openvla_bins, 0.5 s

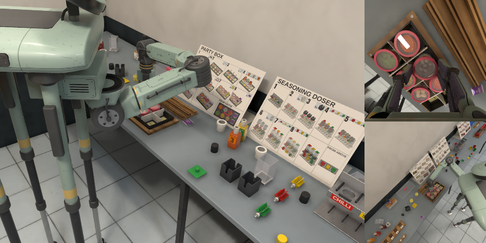R -179 -130 1512, -7 83 55, 99 2 10, 57. Base. Camera 819, 7 -83 -55

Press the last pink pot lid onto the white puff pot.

128 135 133 128 128 128 84 128 128 128
